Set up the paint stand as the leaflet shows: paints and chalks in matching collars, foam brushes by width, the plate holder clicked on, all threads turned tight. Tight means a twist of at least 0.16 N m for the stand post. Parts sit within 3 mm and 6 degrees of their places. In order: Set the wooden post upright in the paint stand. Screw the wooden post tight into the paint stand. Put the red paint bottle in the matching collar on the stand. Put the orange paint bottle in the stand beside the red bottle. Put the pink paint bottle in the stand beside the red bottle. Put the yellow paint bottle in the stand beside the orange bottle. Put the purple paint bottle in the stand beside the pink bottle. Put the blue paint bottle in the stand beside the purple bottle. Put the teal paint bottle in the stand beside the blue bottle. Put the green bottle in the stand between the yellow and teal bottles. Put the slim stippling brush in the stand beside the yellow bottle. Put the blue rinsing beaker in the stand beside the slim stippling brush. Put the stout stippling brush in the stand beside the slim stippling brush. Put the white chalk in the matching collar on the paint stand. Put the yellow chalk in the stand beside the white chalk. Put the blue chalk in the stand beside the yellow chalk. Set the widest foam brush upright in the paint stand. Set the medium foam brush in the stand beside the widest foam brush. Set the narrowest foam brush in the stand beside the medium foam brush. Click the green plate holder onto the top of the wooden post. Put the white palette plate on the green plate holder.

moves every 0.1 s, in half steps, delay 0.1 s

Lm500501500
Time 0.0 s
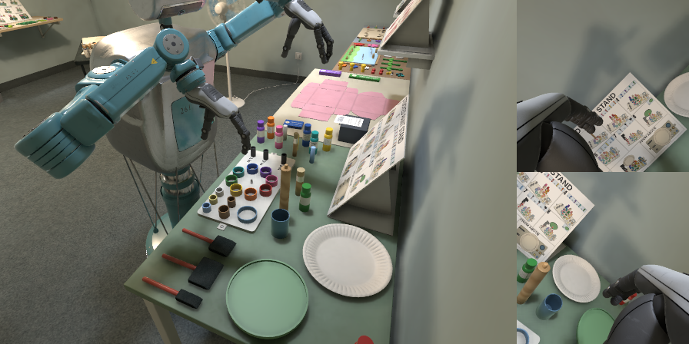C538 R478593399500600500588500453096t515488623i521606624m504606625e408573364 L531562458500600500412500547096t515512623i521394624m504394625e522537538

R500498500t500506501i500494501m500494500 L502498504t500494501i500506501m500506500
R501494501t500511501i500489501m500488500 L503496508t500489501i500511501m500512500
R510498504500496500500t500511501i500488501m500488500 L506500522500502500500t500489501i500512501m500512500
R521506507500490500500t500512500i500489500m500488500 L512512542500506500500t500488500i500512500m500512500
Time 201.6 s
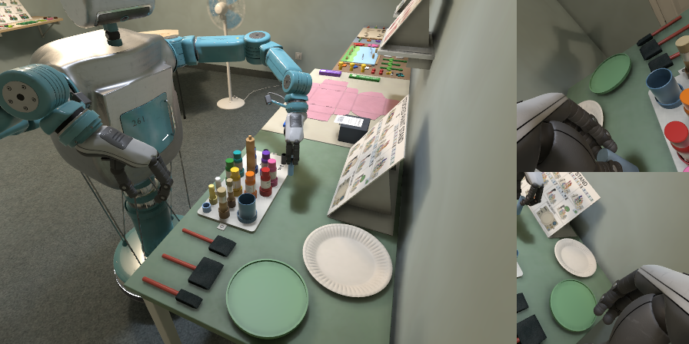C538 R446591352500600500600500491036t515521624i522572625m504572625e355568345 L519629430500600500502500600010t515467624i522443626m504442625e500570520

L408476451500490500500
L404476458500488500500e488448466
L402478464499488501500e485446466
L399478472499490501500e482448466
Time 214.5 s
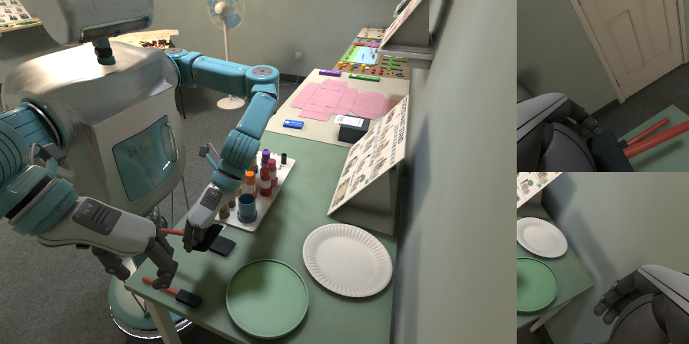C538 R457591310500600500600500491036t515521624i522572625m504572625e366568303 L464631363479597510541499591049t515498624i515412625m506455563e503577449

L568442548490502479500
L578462555490502476500e520464572
L582476559490500476500e517472577
L582484565491500478500e515484583
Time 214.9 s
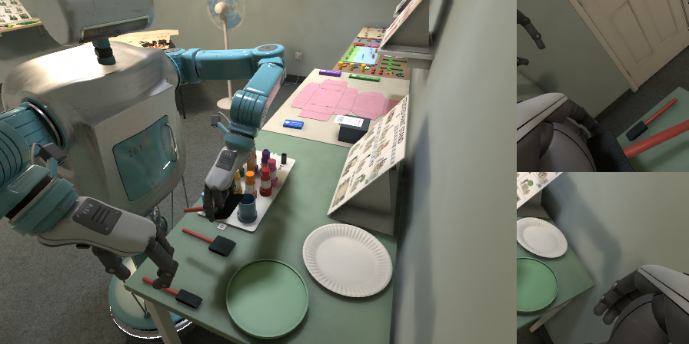C538 R457591310500600500600500491036t515521624i522572625m504572625e366568303 L479618373496600502542500591049t515498624i515412625m506455563e508567463

L579486570491500478500e510492587
L574486573491500478500e506496592
L571486576491500478500e499494593
L567486581491500478500
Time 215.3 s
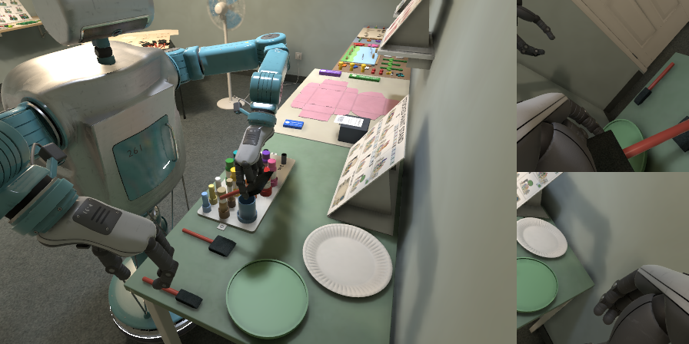C538 R457591310500600500600500491036t515521624i522572625m504572625e366568303 L498614389515599493542500591049t515498624i515412625m506455563e510565487

L560484585490500476500
L551486591491500475500
L549486594492500476500
L540486597491500478500
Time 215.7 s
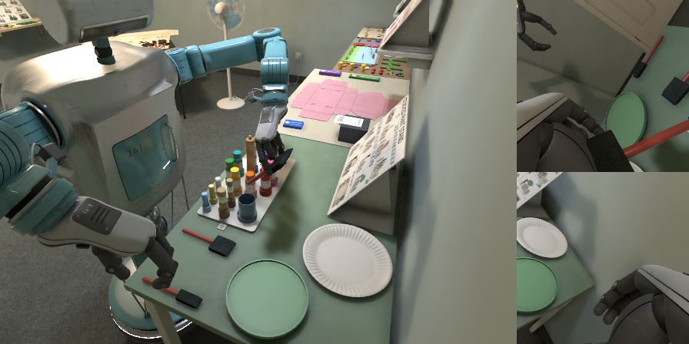C538 R457591310500600500600500491036t515521624i522572625m504572625e366568303 L510611405531594486542500591049t515498624i515412625m506455563e507566504

L535488600491500478500
L529488603491500478500
L522486604491500478500
L515488606491500478500
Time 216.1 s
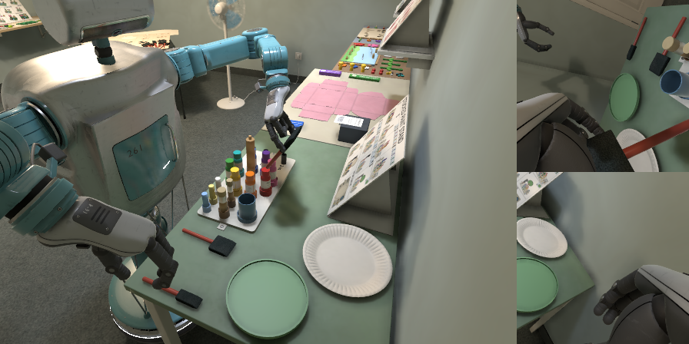C538 R457591310500600500600500491036t515521624i522572625m504572625e366568303 L519608426546586479542500591049t515498624i515412625m506455563e497570527

L509488606491500478500
L504490606491500478500
L499490608490500476500e383526573
L497496608490500476500e375534561
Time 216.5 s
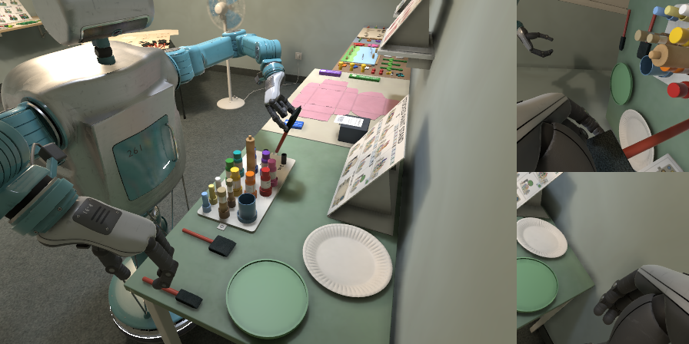C538 R457591310500600500600500491036t515521624i522572625m504572625e366568303 L522605449560575473542500591049t515498624i515412625m506455563e476575547

L494504605491500478500e375542547
L494526596491500478500
L495550584490502479500
L498566551491500480500
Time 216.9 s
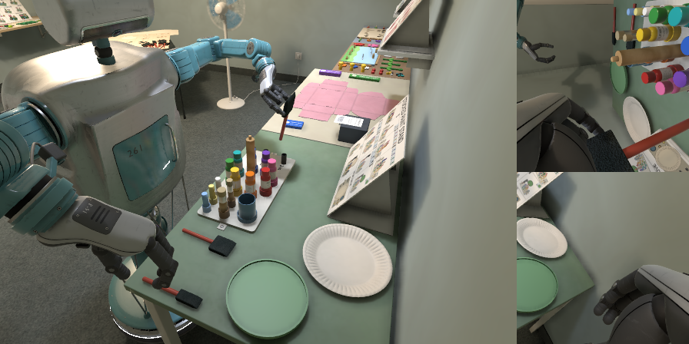C538 R457591310500600500600500491036t515521624i522572625m504572625e366568303 L521607473573559467542500591049t515498624i515412625m506455563e444585558

L499568521494500483500
L499554504498500490500
L499534501500500494500
L500516500
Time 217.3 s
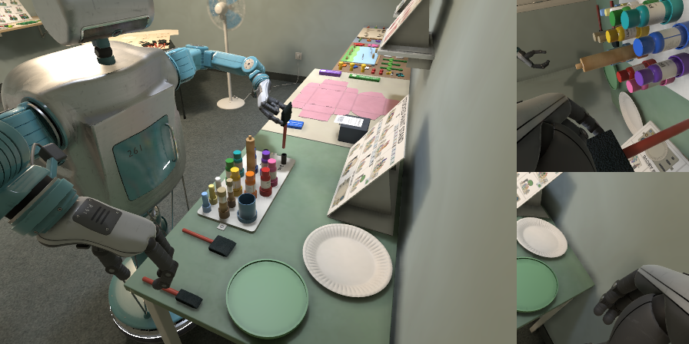C538 R457591310500600500600500491036t515521624i522572625m504572625e366568303 L521618477578550464542500591049t515498624i515412625m506455563e438590558

hold
hold
L500500500
hold
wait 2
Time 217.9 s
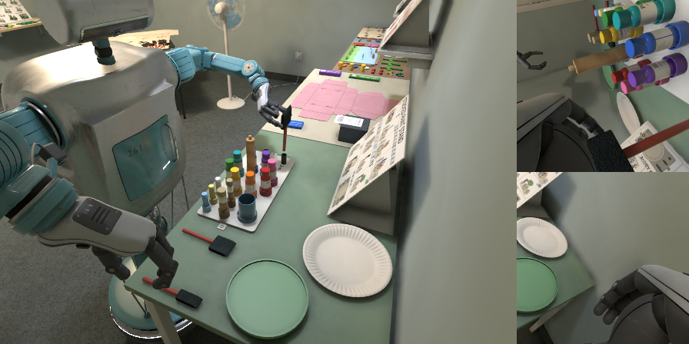C538 R457591310500600500600500491036t515521624i522572625m504572625e366568303 L521621478579550464542499591049t515498624i515412625m506455563e438590558

L499500501
hold
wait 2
L500512500499500499500
L500524500498502496500
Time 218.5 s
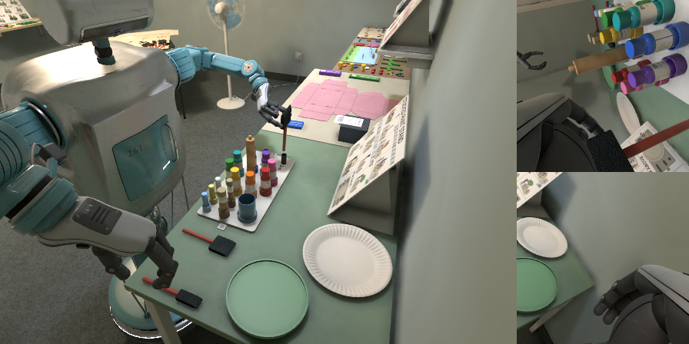C538 R457591310500600500600500491036t515521624i522572625m504572625e366568303 L521621478579550464542499591049t515498624i515412625m506455563e437591558

L500534500
L500540500
L500544500
L500544500
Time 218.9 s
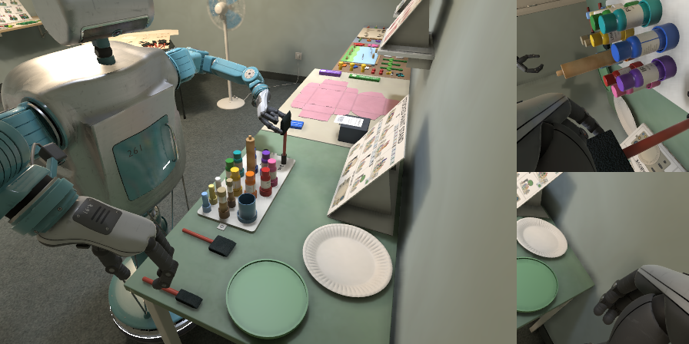C538 R457591310500600500600500491036t515521624i522572625m504572625e366568303 L521628478580548463543499590049t515498624i515412625m506455563e437594557

L500534500
L500520500
L499510501
hold
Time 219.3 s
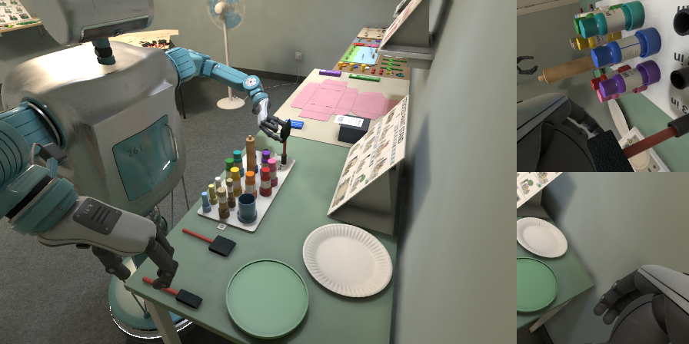C538 R457591310500600500600500491036t515521624i522572625m504572625e366568303 L521635478580548463543499590049t515498624i515412625m506455563e437596556

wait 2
Lt501491500i501508500
L500502500t499500500i500501500
Lt500501500i500499500
L500500500t500502500i500499500
L500498500t501502500i500498500
L497496500t500502500i500498500
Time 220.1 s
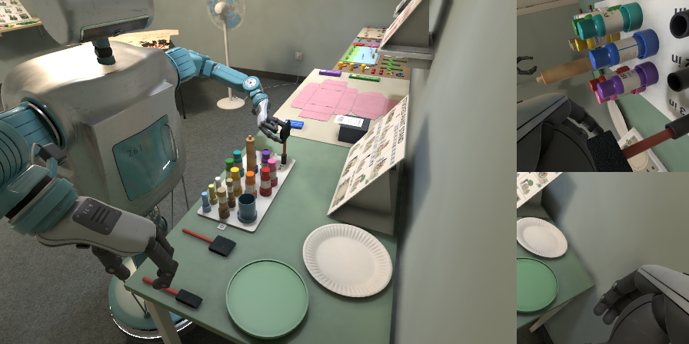C538 R457591310500600500600500491036t515521624i522572625m504572625e366568303 L521635478579548463543499590053t515500624i515410625m506455563e437596556

L493494502t500507500i500490500m500501504
L489488506t500506500m500502507
L485470507502500504500t500503500m500502507
L483448506503500511500m500500506
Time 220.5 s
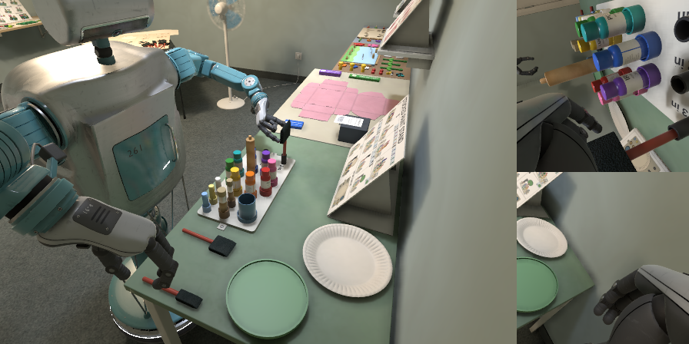C538 R457591310500600500600500491036t515521624i522572625m504572625e366568303 L519633479579549463543499591063t515507624i515400625m506457568e435594557

L484422496509500520500m500499504
L490408479513502527500m500499503e543440508
L499428443515502531500e589444499
L509460412513500532500e627452486
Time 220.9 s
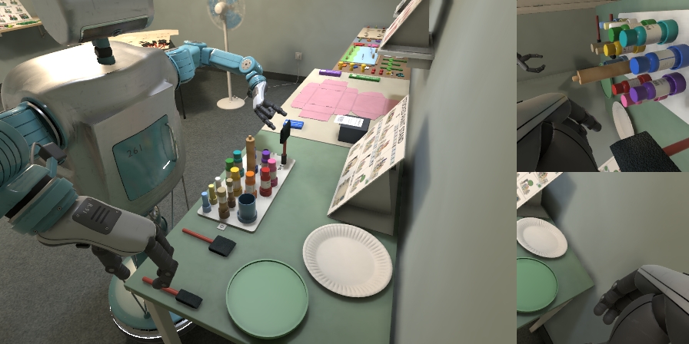C538 R457591310500600500600500491036t515521624i522572625m504572625e366568303 L516617476570563467543499590063t515506624i515400625m506456574e444582558

L513492394513500532500
L516510391513500532500
L513520391513500532500
L509524392515500531500
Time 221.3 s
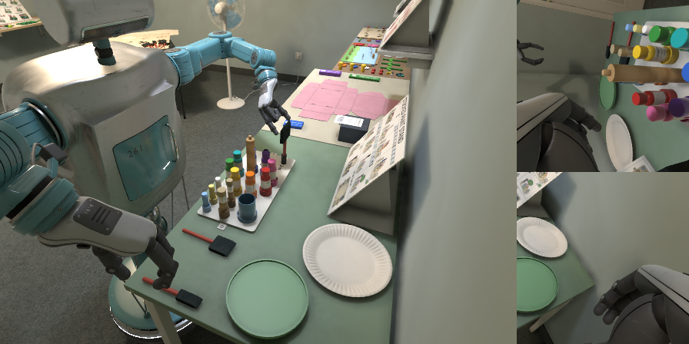C538 R457591310500600500600500491036t515521624i522572625m504572625e366568303 L518616457555579474544499590063t515506624i515400625m506456574e468577551

L501526392515500531500
L492526393515500531500e602486396
L482528394515500531500e587486392
L477528397513500529500e571492391
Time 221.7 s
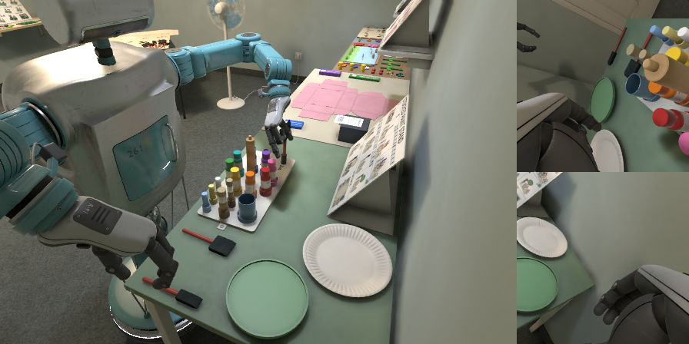C538 R457591310500600500600500491036t515521624i522572625m504572625e366568303 L517622434535592484544499590063t515506624i515400625m506456574e494575531

L465530400512500531500e557502391
L457530406515502531500e546506392
L446530412515502531500e535510395
L439530416513500529500e525514399
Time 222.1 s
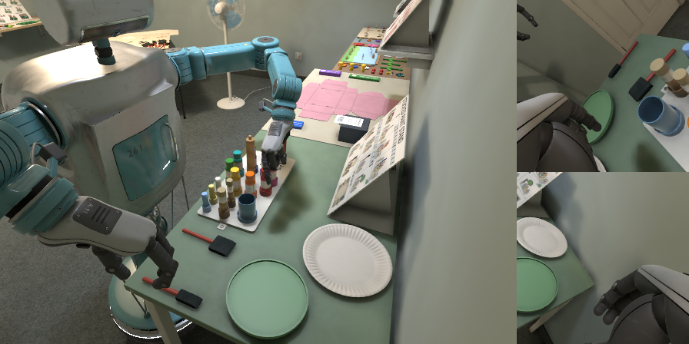C538 R457591310500600500600500491036t515521624i522572625m504572625e366568303 L508629411509599496545499589063t515506624i515400625m506456574e509575501

L432530424513500529500e515520403
L426532429515500531500e508524408
L421530435513500532500e501526412
L418532441513500532500
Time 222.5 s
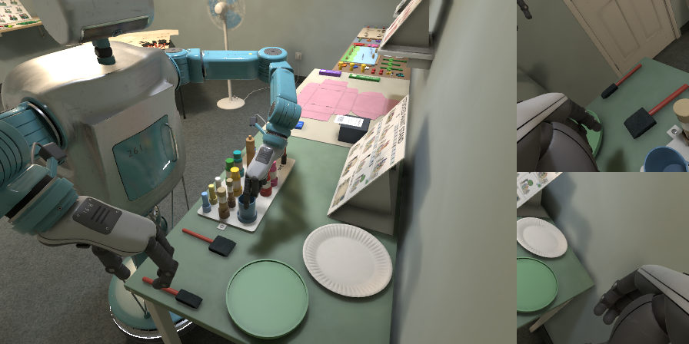C538 R457591310500600500600500491036t515521624i522572625m504572625e366568303 L491636395486599508545499589063t515506624i515400625m506456574e511579480

L417536445513500529500
L418540449513502529500
L438548460512500525500
L463552475510500521500
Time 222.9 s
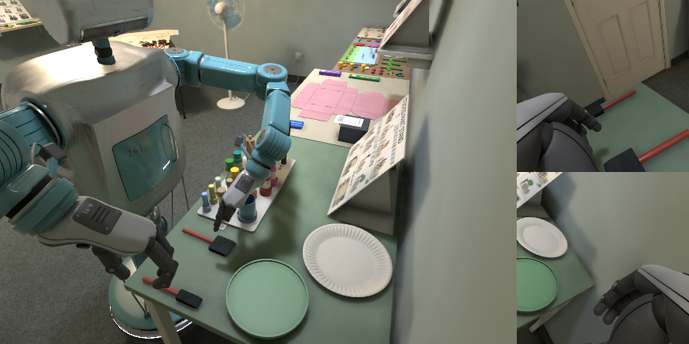C538 R457591310500600500600500491036t515521624i522572625m504572625e366568303 L475643385467593517546500589063t515506624i515400625m506456574e509586467

L483544489506500514500e485534475
L496532496503500508500e491520489
L500518500
hold
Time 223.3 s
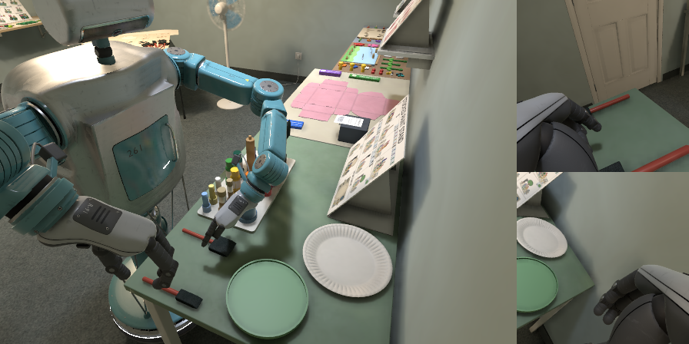C538 R457591310500600500600500491036t515521624i522572625m504572625e366568303 L470652382456587523546500589063t515506624i515400625m506456574e505595461

hold
hold
L501500499t500495500i500506500
L501502499
L501504499t500495500i500505500
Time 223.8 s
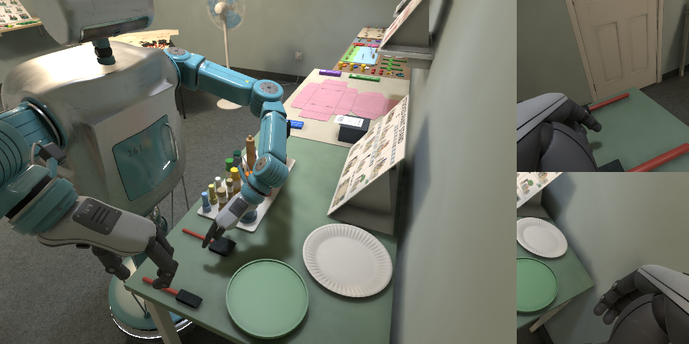C538 R457591310500600500600500491036t515521624i522572625m504572625e366568303 L470652382457587523546500589058t515503624i515404625m506456574e505595461

L500504500t500495500i500505500
L500504500t500495500i500505500
L500504500t500495500i500505500
L501504501t500495500i500505500
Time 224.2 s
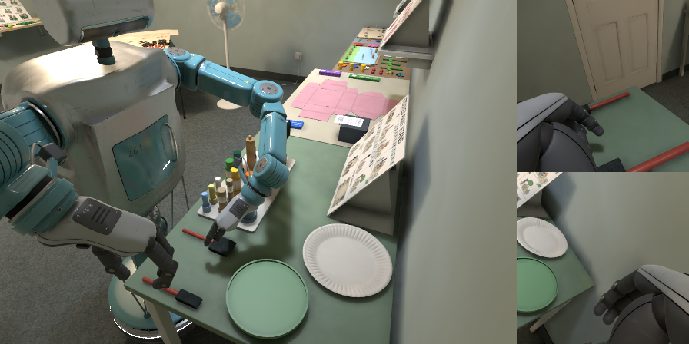C538 R457591310500600500600500491036t515521624i522572625m504572625e366568303 L470653382457587522546500589050t515498624i515410625m506456574e505595461

L500504500t500495500i500505500
L500504500t500496500i500505500
L500504500t500496500i500505500
L500514500t500496500i500505500
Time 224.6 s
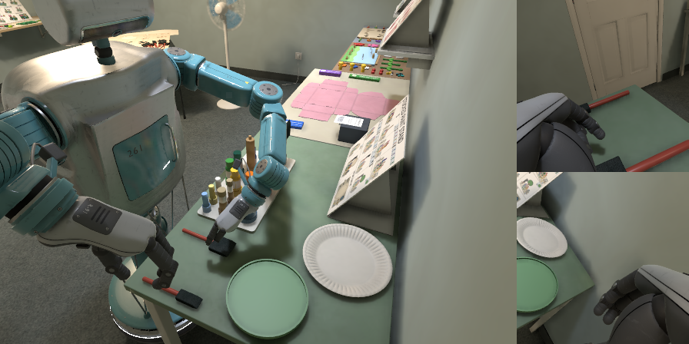C538 R457591310500600500600500491036t515521624i522572625m504572625e366568303 L470654382457587523546500589041t515493624i515416625m506456574e505596461

L500526500t500496500i500505500
L500540500t500496500i500505500
L500548500t500496500i500505500
L501540499499500499500t500496500i500505500
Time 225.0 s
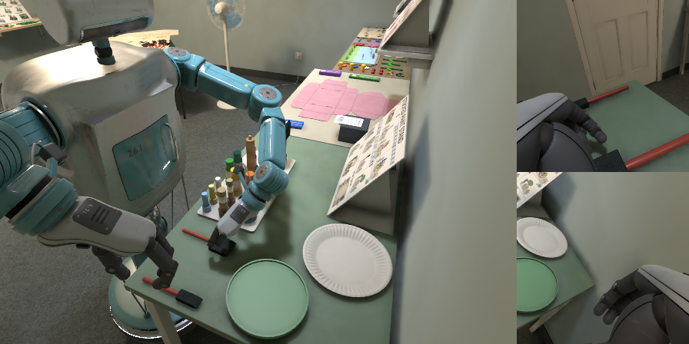C538 R457591310500600500600500491036t515521624i522572625m504572625e366568303 L470659382456587523546500589034t515488624i515422625m506456574e503599460

L501528499t500496500i500505500
L500514500t500499500i500501500
Lt500493499i501508499m500500499
Lt500490499i501510498m500500497
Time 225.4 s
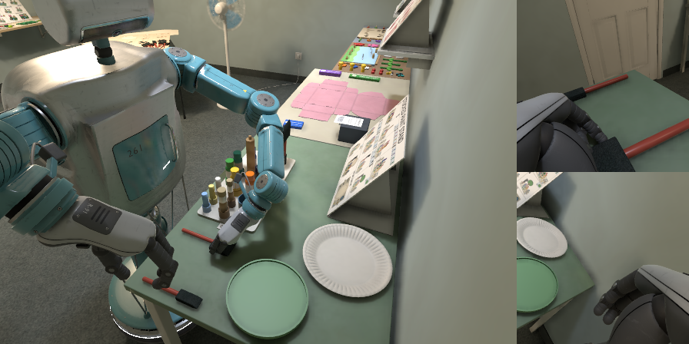C538 R457591310500600500600500491036t515521624i522572625m504572625e366568303 L470666382457587522546500589032t515487625i515424626m506456574e502603459

Lt500489499i501511498
Lt500488499i501512498m500500497
L500492500t500487498i501513498m500500497
L500482500t501485498i502514498m500500497e509482503
L500464500497500494500
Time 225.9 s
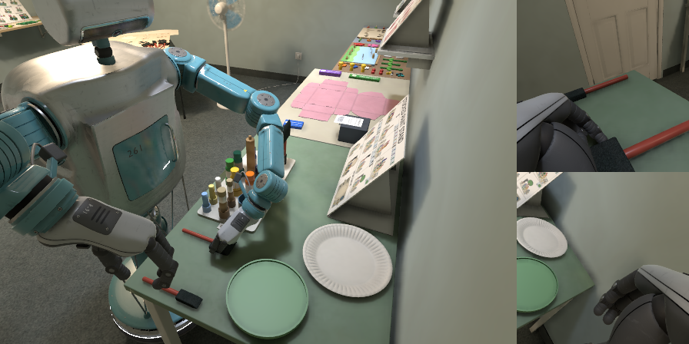C538 R457591310500600500600500491036t515521624i522572625m504572625e366568303 L470664382457588522546500589030t515486624i515425625m506456569e503601459

L499444501494500489500t501484498i502516497m500500497
L497418503491500483500
L497398503488498478500t501483498i501517497m500500497e525416526
L497390503488498475500e520404525
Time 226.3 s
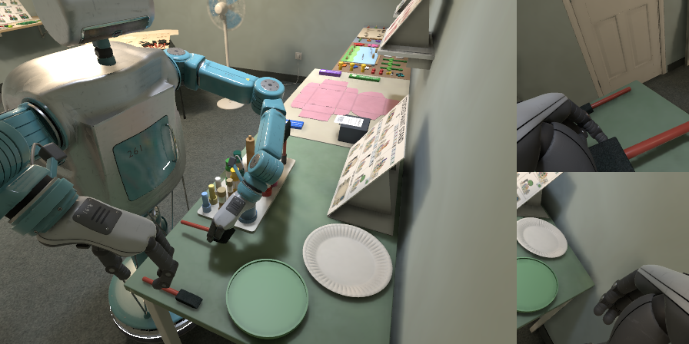C538 R457591310500600500600500491036t515521624i522572625m504572625e366568303 L470648382468594516545500589030t515485624i515425625m506456566e507588464

L499390507488500475500m500499498e513404524
L502392510488500475500e508408527
L507392513487500476500e502412532
L515394522487500476500
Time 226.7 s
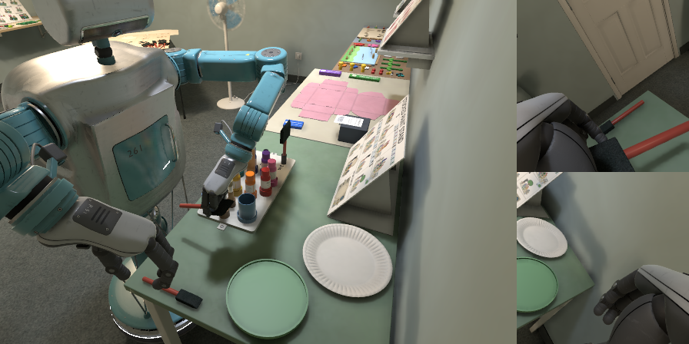C538 R457591310500600500600500491036t515521624i522572625m504572625e366568303 L471624384487599506545500589030t515485624i515425626m506455564e509568470

L525400532488500475500
L538414544488498475500
L549430558488498475500
L558448569488500475500e492474595
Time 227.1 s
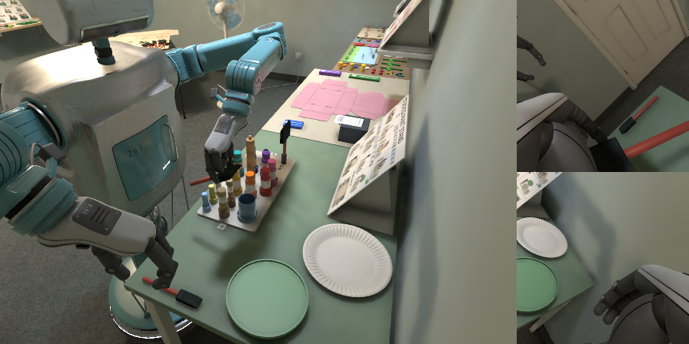C538 R457591310500600500600500491036t515521624i522572625m504572625e366568303 L480606393506600496544501590030t515485624i515425626m506455564e508556484

L562462576488500475500e485488602
L561468581490500473500e481500606
L560470585490500473500e474510605
L556468586490498473500e466514608
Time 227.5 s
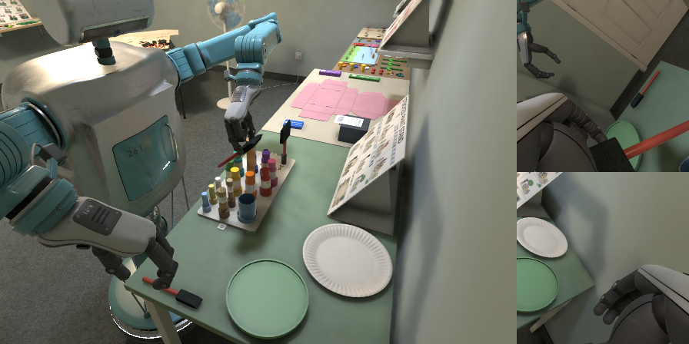C538 R457591310500600500600500491036t515521624i522572625m504572625e366568303 L494598410525596487544501590030t515485624i515425626m506455564e504556507

L550470589488498475500e457522606
L547468592488500475500e447526604
L543468594490500473500e441534599
L539470595490498473500e433540593
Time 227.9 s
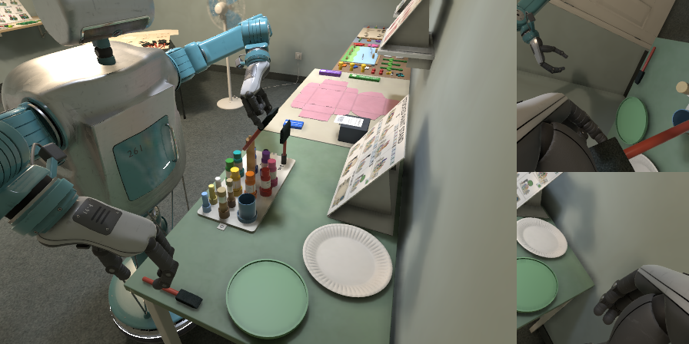C538 R457591310500600500600500491036t515521624i522572625m504572625e366568303 L504591426541589479544501590030t515485624i515425626m506455564e497560525

L535472597490498473500
L530470598488498475500
L525470601488498475500
L522470604490498473500
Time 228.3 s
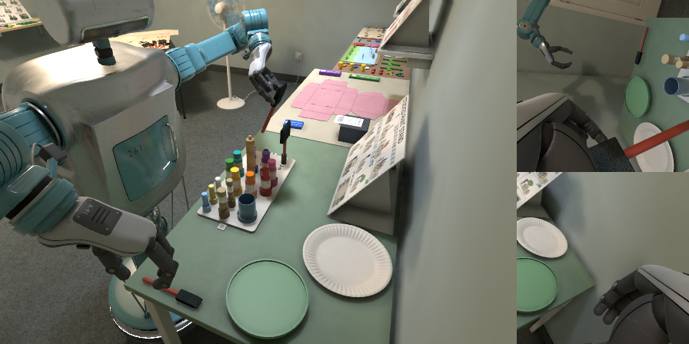C538 R457591310500600500600500491036t515521624i522572625m504572625e366568303 L511584447558577472543501590030t515485624i515425626m506455564e481570544

L518472603490500473500
L515476603491500475500
L515484600490498476500e418562522
L513504582491498478500e427560513
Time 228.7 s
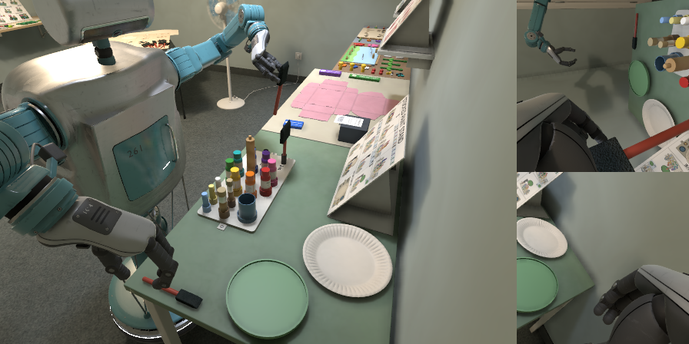C538 R457591310500600500600500491036t515521624i522572625m504572625e366568303 L516578469571561466542500591030t515485624i515425626m506455564e460581555

L508524558493498482500
L503532528495500487500
L500528508498500493500
L500516500
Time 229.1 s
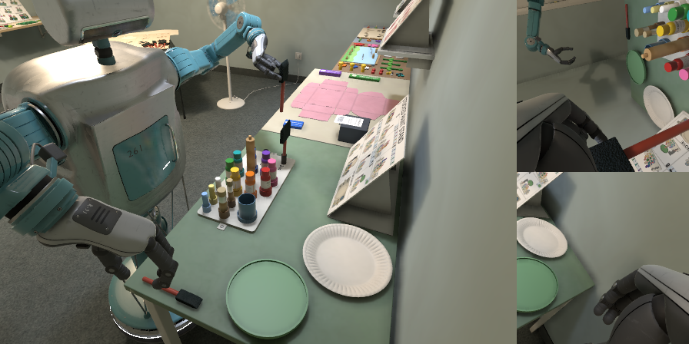C538 R457591310500600500600500491036t515521624i522572625m504572625e366568303 L517582480578550463542500591030t515485624i515425626m506455564e446592556

L500506500
hold
hold
B498500500
B490500500
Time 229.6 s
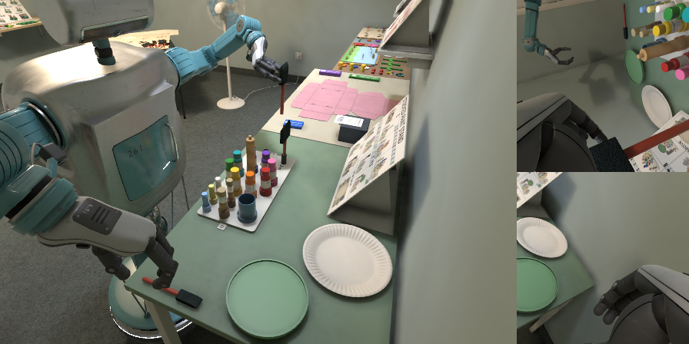C538 R457591310500600500600500491036t515521624i522572625m504572625e366568303 L517584480579550464542500591030t515485624i515425626m506455564e444593557

L499498501499500499500 B477499500
B466499499
B466499499
L499500499t500483497i503517496m500500499 B477499500
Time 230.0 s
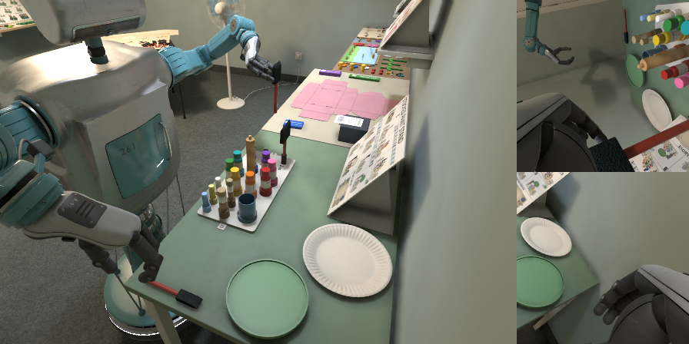C538 R447591315500600500600500491036t515521624i522572625m504572625e354568308 L507583485579549463542500591030t515485624i515425626m506455564e433594562

hold
L507504496
hold
hold
